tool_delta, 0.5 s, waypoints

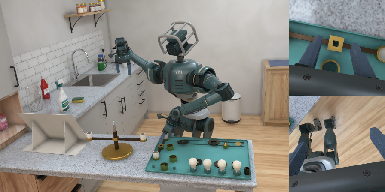R -186 483 2008, 0 100 0, -70 0 72, 110. L 36 841 1666, -51 85 15, 29 0 96, 50. Base. Camera 920, -3 32 95, 100 9 0

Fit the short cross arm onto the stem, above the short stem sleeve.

R500500500 L475502542498501500500
